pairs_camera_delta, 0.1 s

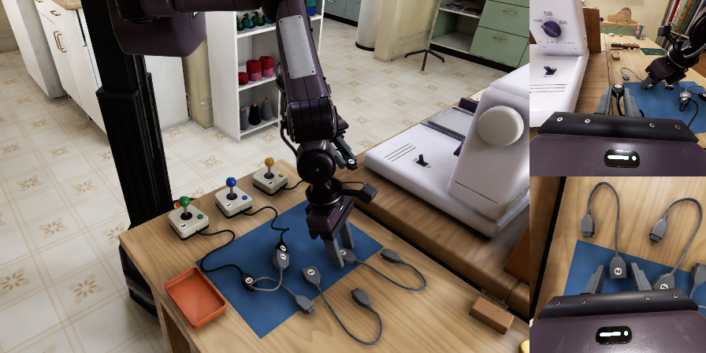R 156 150 777, 32 86 41, -50 52 -70, 47. L 184 -36 876, 48 73 -48, -86 30 -41, 21. Camera 604, 1 -80 -60

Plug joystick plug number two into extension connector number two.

R: position x=+0 y=+0 z=+0 grip=-40 | L: position x=+0 y=+0 z=+0 grip=-21
